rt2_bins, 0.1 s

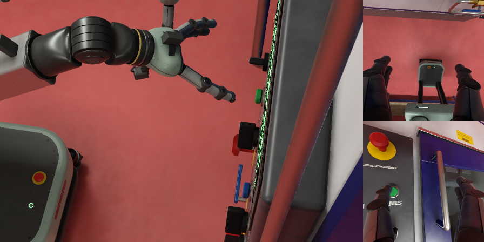R 799 -14 240, 75 33 -57, -40 92 1, 126, tips 0 -75 146, 12 74 147, -12 74 147. L 683 170 98, 0 0 -100, 0 -100 0, 126, tips 0 75 145, 12 -74 147, -12 -74 147. Camera 867 -588 1153, -11 44 -89, 98 17 -3

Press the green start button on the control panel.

0 128 128 128 128 127 128 0 128 128 128 128 128 128 128 128 128 128 128 128 128 128 128 0 128 128 128 128 128 128 128 128 128
